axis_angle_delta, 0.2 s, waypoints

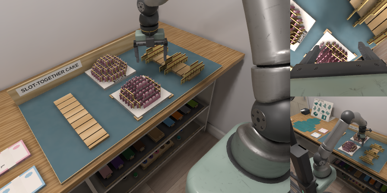R 556 -67 131, 0 0 -100, -65 -76 0, 104. Base. Camera -6 394 600, 59 -43 -69, -64 -76 -8

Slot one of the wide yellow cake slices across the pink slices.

position: 1.2 -5.5 -1.2; rotation: 0.00 0.00 1.00 15.5
base: 0.0 0.0 0.0
